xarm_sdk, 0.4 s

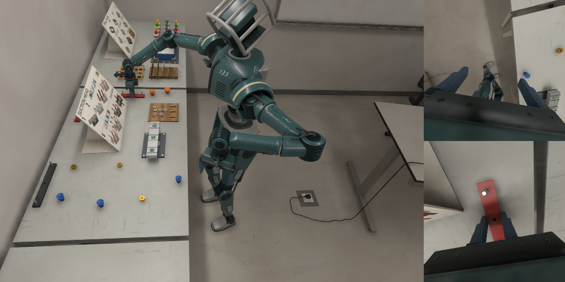R 486 -502 867, 1 1 -100, -26 -96 -1, 29. L 262 402 1090, 0 0 -100, 77 -64 0, 110. Base. Camera 556 998 1970, -28 -63 -72, -94 33 7
right.set_servo_cartesian([485.8, -502.1, 867.5, -179.5, -0.5, -15.3])
right.set_gripper_position(225)
left.set_servo_cartesian([261.9, 402.0, 1090.1, 179.8, -0.2, 50.1])
left.set_gripper_position(850)
base.move(0.0, 0.0, 0.0)

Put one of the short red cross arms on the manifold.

right.set_servo_cartesian([484.6, -497.6, 898.5, -179.5, -0.6, -15.3])
right.set_gripper_position(141)
left.set_servo_cartesian([262.1, 401.9, 1090.2, 179.8, -0.2, 50.1])
